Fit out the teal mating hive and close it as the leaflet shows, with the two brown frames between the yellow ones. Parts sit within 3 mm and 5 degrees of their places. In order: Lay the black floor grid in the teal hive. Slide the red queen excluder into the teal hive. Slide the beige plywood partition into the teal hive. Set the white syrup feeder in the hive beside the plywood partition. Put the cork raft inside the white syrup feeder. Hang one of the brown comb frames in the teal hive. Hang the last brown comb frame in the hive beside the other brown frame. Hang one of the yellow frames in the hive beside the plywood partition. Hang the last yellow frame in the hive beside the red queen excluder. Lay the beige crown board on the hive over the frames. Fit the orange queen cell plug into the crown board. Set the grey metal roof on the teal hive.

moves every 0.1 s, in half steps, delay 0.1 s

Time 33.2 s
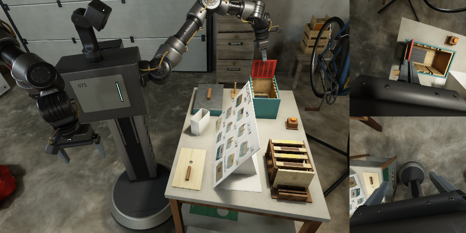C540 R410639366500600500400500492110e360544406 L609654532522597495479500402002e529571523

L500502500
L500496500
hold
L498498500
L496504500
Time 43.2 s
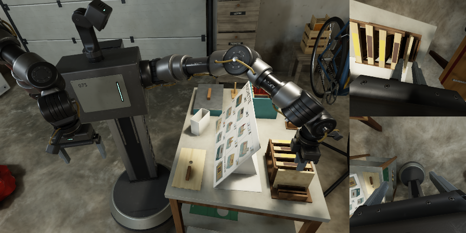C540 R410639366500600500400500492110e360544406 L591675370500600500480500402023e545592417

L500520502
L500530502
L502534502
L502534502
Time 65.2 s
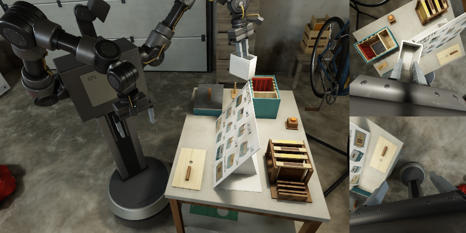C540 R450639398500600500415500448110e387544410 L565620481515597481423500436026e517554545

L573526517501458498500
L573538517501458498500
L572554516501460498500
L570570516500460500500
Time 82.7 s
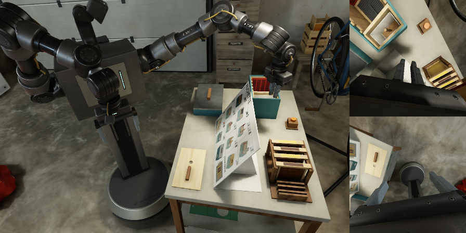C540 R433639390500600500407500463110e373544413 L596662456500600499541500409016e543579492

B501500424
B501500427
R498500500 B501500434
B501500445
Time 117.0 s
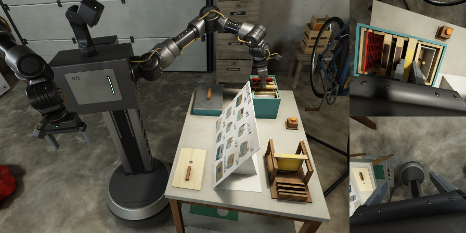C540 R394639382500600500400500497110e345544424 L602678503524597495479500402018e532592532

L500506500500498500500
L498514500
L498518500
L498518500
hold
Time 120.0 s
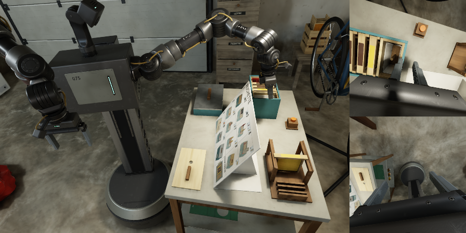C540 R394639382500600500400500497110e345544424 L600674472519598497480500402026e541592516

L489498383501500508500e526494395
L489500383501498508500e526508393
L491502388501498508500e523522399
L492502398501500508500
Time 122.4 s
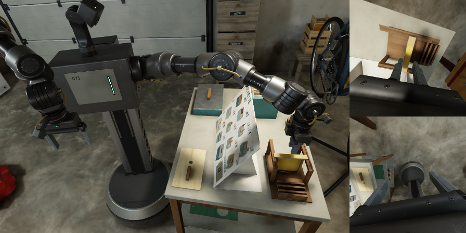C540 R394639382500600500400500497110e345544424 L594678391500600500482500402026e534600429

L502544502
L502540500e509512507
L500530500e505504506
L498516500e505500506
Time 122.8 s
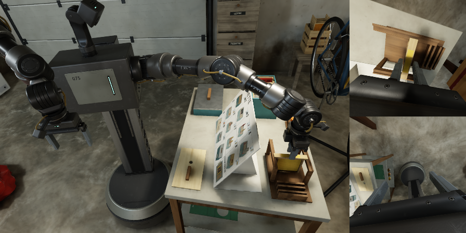C540 R394639382500600500400500497110e345544424 L595686391500600501482501402026e536605429

Le502502502
hold
hold
hold
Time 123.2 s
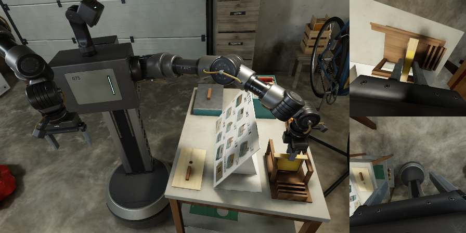C540 R394639382500600500400500497110e345544424 L594688391500600500482500402026e536605430

L500500500500500500473
hold
hold
hold
L500490500
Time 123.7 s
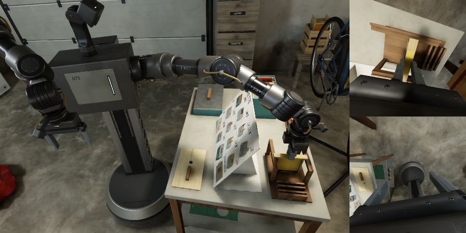C540 R394639382500600500400500497110e345544424 L594688391500600500482500402018e536605430

L500476500
L500450500
L498424500
L498402502
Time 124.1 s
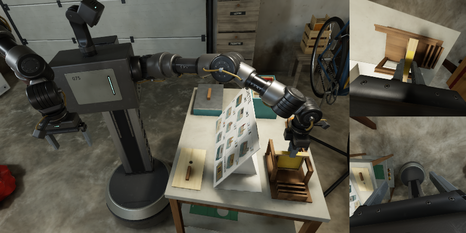C540 R394639382500600500400500497110e345544424 L595682391500600500482500402018e536602430

L498390504
L500398520
L504420546
L509448577
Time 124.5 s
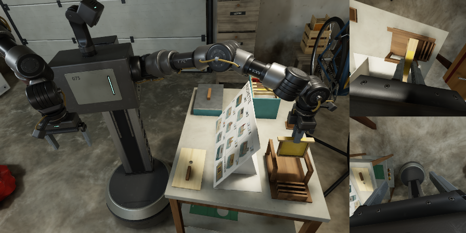C540 R394639382500600500400500497110e345544424 L594662393500600500482500402018e533592431

L512470603
L513482617500502500500
L512486625
L512486623e521468596
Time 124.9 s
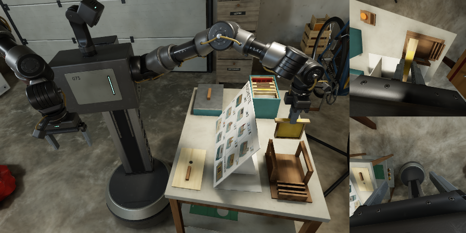C540 R394639382500600500400500496110e345544424 L597657413500600499481499402018e535580445

L512486623e517476593
L512486621
L512488623
L512486623
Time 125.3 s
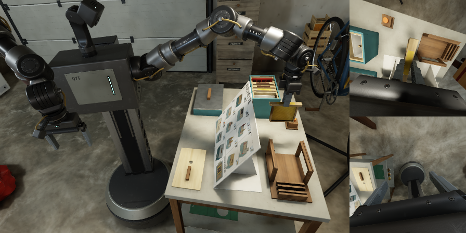C540 R394639382500600500400500497110e345544424 L599654436500600499481499402018e538574464

L512488623
L512488623
L514490623
L514492621
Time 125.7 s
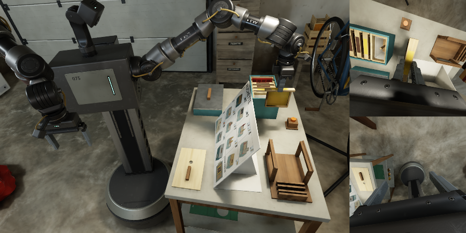C540 R394639382500600500400500497110e345544424 L601652460500600499481499402018e538571480

L514496621502502500500
L512498621
L512498621
L512498621500500500500
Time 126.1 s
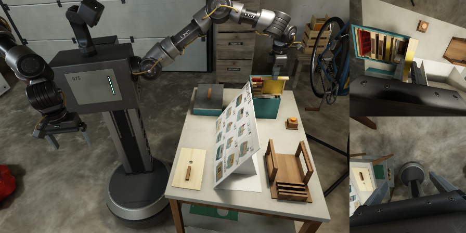C540 R394639382500600500400500497110e345544424 L603652483500600500480500402018e537570492

L514498621
L514498621
L514500621
L511502613
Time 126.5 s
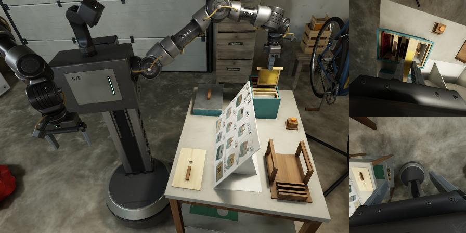C540 R394639382500600500400500497110e345544424 L606651506500600499480499402018e537572501

L510506604
L507512578
L505520550
L502520522
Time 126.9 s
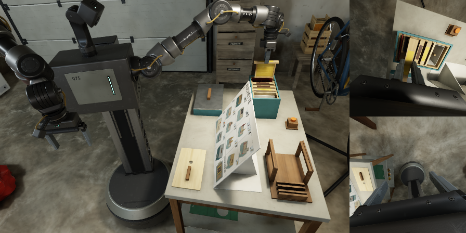C540 R394639382500600500400500497110e345544424 L607653525500600499480499402018e538578507

L501510508
hold
hold
hold
hold
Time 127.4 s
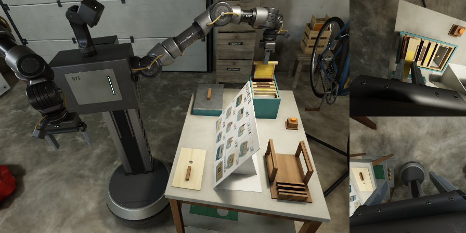C540 R394639382500600500400500497110e345544424 L608655526500600500480500402018e539580508

L500514500
L498532500
L498556500
L498572500
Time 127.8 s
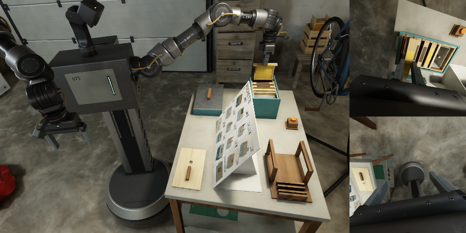C540 R394639382500600500400500497110e345544424 L608659527500600500480500402018e539581509

L500582500
L500578500
L500560500
L498540498
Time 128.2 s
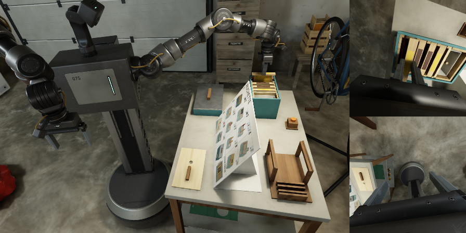C540 R394639382500600500400500497110e345544424 L608674527500600500480500402018e541588512

L498518500
L498506500
hold
hold
hold
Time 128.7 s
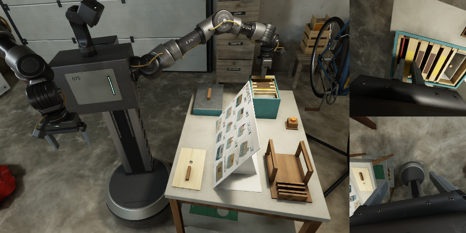C540 R394639382500600500400500497110e345544424 L607678526500600500480500402018e542590513

L500508500
L500516500
L500522500
L500520500
L500514500
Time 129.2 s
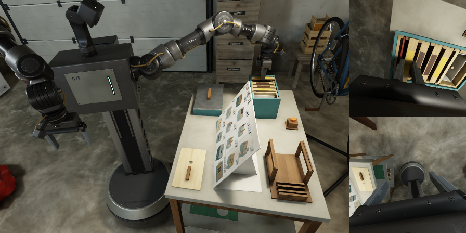C540 R394639382500600500400500497110e345544424 L608680526500600500480500402018e543592513

hold
hold
L498498500
hold
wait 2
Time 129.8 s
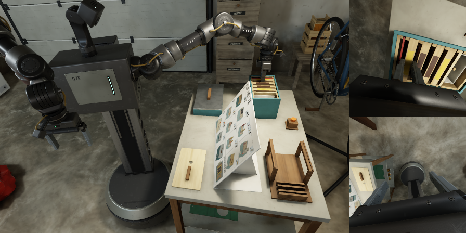C540 R394639382500600500400500497110e345544424 L607682526500600500480500402018e543593514

L500498500500500500510
L500498500500500500505
hold
hold
hold
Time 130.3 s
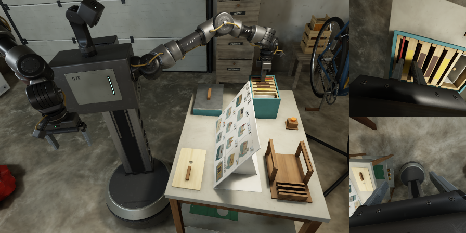C540 R394639382500600500400500497110e345544424 L608682526500600500480500402023e543593514

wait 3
L498484498
L493466495500500500510
L482444482500496500500
L467432465500494500500
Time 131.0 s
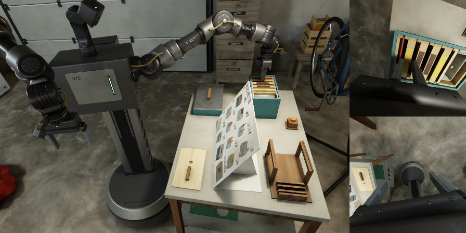C540 R394639382500600500400500497110e345544424 L607678526500600500480500402023e542591513

L449426447502488498500e456422520
L435430432502484498500e448422525
L429432424502480498500
L429432424502478498500
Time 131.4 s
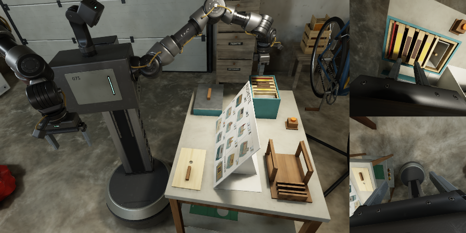C540 R394639382500600500400500497110e345544424 L597665515502600501488501401033e534577516

L429432424502476498500
L428434422502474498500
L426438423502474498500
L426442423502472498500
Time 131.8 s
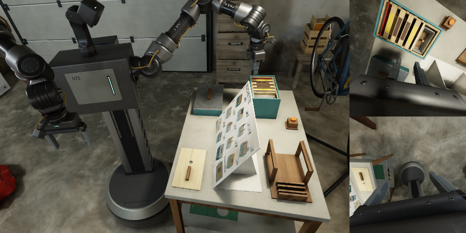C540 R394639382500600500400500497110e345544424 L584652500504600504504503400033e524565519

L424450419502470498500
L422460415502468496500
L419472413502466496500
L417482411502464496500
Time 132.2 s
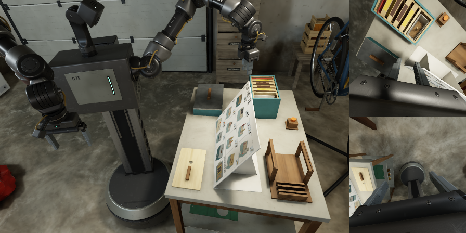C540 R394639382500600500400500497110e345544424 L570643485506600506524505403033e517557519

L417496411502464496500
L417510411502464496500
L417524411502464498500
L419536413502464498500
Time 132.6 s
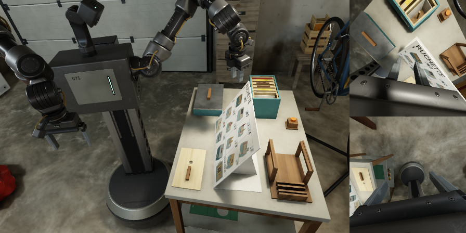C540 R394639382500600500400500497110e345544424 L554642468509599510546505411033e517554514

L424548417502464496500
L424558419502464496500
L426566423502466498500
L429570424502466498500
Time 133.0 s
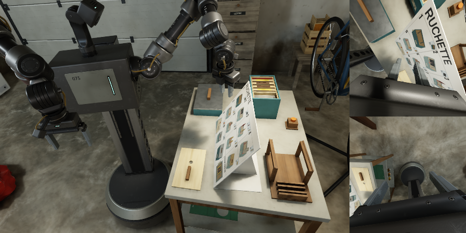C540 R394639382500600500400500497110e345544424 L539651452509599514566504425033e524555501

L431574424502468496500
L431572426502468496500
L429572426502468498500
L427572427502468498500e501528361
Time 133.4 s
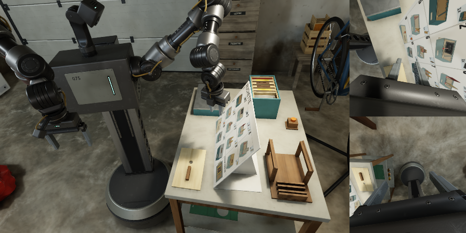C540 R394639382500600500400500497110e345544424 L526665438509598518580504440033e531560479

L429572426502470496500e487528359
L431572426502472496500e475530360
L429574424500474498500e469540366
L429574424500474498500e474556378
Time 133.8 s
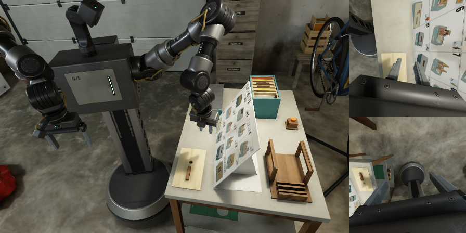C540 R394639382500600500400500497110e345544424 L513678424508597522590502457033e529566451

L429572424500476498500e473566386
L431570426500478498500e474574396
L435566432500482500500e467564409
L444558441500486500500e463552423
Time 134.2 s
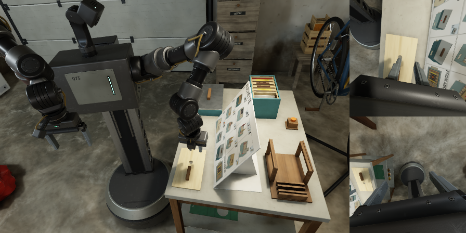C540 R394639382500600500400500497110e345544424 L500692410507597524596500471033e523577428

L460542456498490500500
L473528470498492500500
L487514485
hold
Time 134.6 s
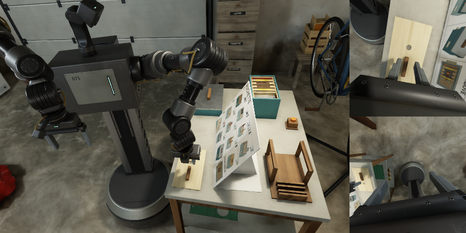C540 R394639382500600500400500497110e345544424 L493700402506597525597500477033e517585416

hold
hold
hold
L498510500
L498522498
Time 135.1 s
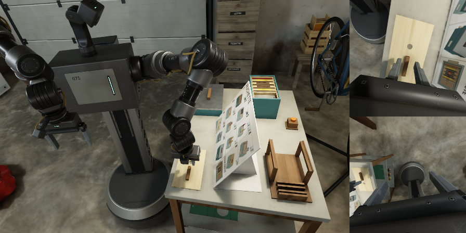C540 R394639382500600500400500497110e345544424 L492700402505597524597500478033e516585416

L498532498
L500534498
L498534500
L498530500
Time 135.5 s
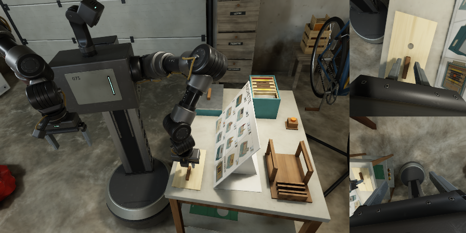C540 R394639382500600500400500497110e345544424 L492705401505597524597500477033e516589413

L500526500
L500522500
L500514500
hold
